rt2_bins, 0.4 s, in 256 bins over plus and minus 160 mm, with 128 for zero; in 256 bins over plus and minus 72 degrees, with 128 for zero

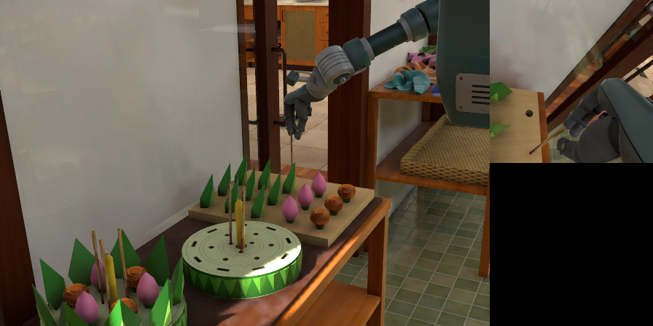R 557 -383 158, 13 0 -99, 86 -50 11, 10, tips 14 30 125, 16 58 125, 4 52 124, -9 40 66, -21 39 59. Base. Camera -67 937 601, 47 -81 -34, -87 -49 -4

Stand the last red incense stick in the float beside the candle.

0 128 137 127 128 128 128 229 128 128 128 128 128 128 128 128 128 128 128 128 128 128 128 128 128 128
